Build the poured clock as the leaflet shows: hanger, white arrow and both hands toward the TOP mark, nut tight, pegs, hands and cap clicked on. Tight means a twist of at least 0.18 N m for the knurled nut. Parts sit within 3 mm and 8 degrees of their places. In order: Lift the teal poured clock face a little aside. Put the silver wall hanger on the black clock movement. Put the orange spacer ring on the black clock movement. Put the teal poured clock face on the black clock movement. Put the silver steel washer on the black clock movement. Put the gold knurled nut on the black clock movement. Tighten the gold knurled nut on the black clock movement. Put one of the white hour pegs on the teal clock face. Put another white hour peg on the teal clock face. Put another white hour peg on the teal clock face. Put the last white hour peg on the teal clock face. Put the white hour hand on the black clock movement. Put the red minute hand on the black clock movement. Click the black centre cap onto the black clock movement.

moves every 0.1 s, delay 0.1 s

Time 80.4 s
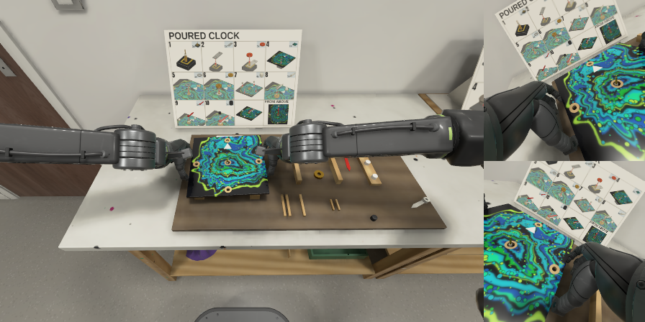C550 R517610343475597499498501600044t509501601i513579602m505536562r491534555l482533550e600548299 L466610340526597501509498400045t508499602i513421602m505463562r492466555l482467551e392540287 E500550

R495505498 L504505499i505504501
R495506498i505496501 L504506499
R495506497 L505507498
R495507497i504496502 L505507498
R495507498 L505506498
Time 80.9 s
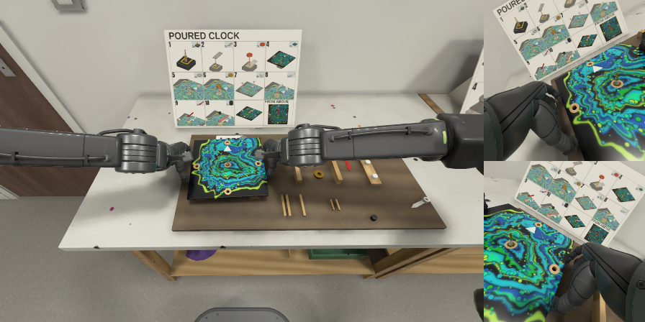C550 R517613343475597499499501600044t509501601i513579602m505536562r491534555l482533550e599550299 L465613340526597501509498400045t508500601i513421602m505463562r492466555l482467551e392541287 E500550

R495507498 L505506499t507499500
R496505498t507501500 L505505499
R496504498 L505504499i505503501
R496503498 L505502498i505503502
R496502498 L505502498
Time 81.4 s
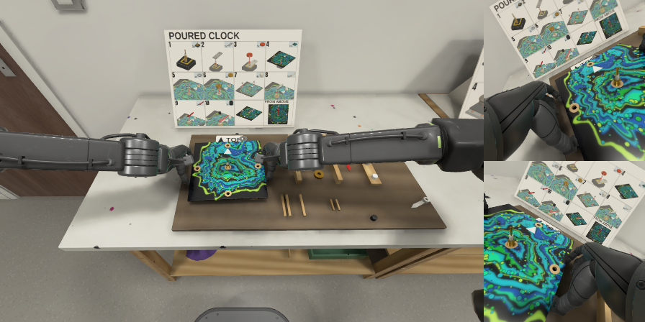C550 R517616343475597499499501600043t509502601i512580603m505536562r491534555l482533550e599552300 L465615340526597501509499400044t508499601i513421602m505463562r492466555l482467551e392543288 E500550

R496502498i505495500
hold
L505501499t506500501
Li505503500
hold
Rt506500500 Lt506500500
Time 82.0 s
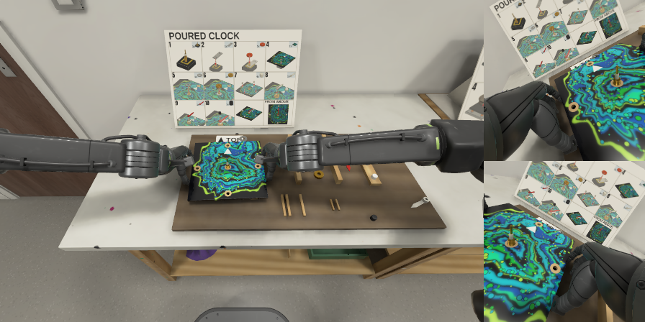C550 R517616343475597499499501600042t509502601i513578602m505536562r491534555l482533550e599552300 L465616340526597501509499400043t508498602i513421603m505463562r492466555l482467551e392543288 E500550

L504500498
R499500499t504500501 L502500498t505501500
R501500499i505497502 L499500498
R503500499 L497499498
R505498498t504500500 L496498498
R506493499 L495493498t502501500i502502500
R507487499t500499500i501499500 L494487498i501501500
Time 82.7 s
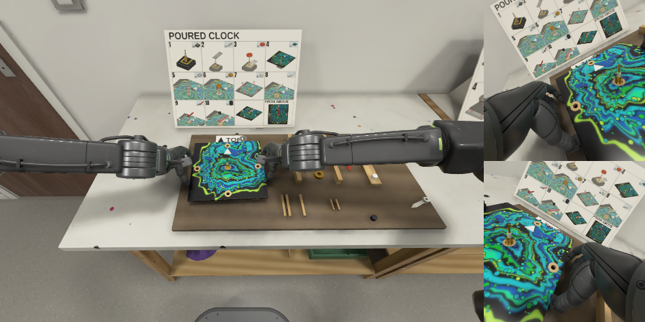C550 R518616343474597499498501600042t512502602i516577604m505536562r491534555l482533550e600552299 L464616340526597501509499400044t512499602i516423603m505463562r492466555l482467551e391544287 E500550

R506480499t500498500 L494480498e495488492
R505477499t499498500i498502499 L495476499i498498500e496486492
R504475499t500498500i497503499 L496475499i497498500e496485492
R504477500i497502499 L497477499i497498500
R503483500i497501499 L498484499i498499500
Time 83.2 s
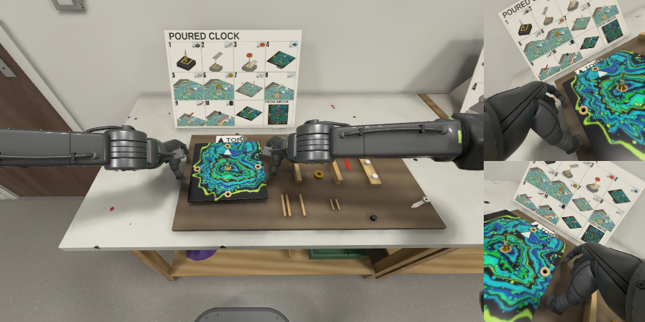C550 R520609343474597498497501600044t513500602i515578603m505536562r491534555l482533550e602548297 L462609340526597501508499400045t513500602i515422603m505463562r492466555l482467551e389540284 E500550

hold
hold
hold
hold
hold
hold
